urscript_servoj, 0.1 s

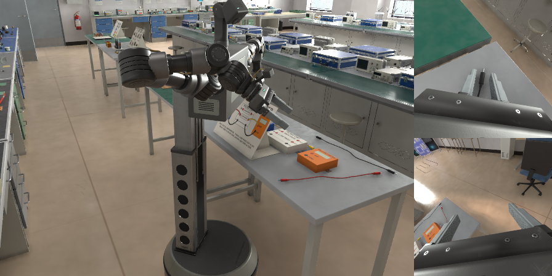R joints 42 115 -19 144 -47 -6 -41, 412 -449 458, 82 8 -57, 6 -100 -6, 110. L joints 14 96 -98 101 -10 -53 5, 75 797 41, -4 74 -67, 100 6 0, 30. Torso joints 816. Base. Camera 526 -1457 838, -32 85 -42, 94 35 -1
servoj([0.7351, 2.0106, -0.3353, 2.5099, -0.8203, -0.1064, -0.7081]) # right
rq_move(0) # right
servoj([0.2463, 1.6808, -1.7051, 1.7693, -0.1815, -0.9260, 0.0861]) # left
rq_move(185) # left
set_torso([0.816])
set_base([0.000, 0.000, 0.0000])

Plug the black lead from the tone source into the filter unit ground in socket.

servoj([0.7401, 2.0106, -0.3410, 2.5092, -0.8196, -0.1059, -0.7106]) # right
servoj([0.2412, 1.6269, -1.7064, 1.7065, -0.1836, -0.9170, 0.1004]) # left
set_base([0.000, 0.000, 0.0003])
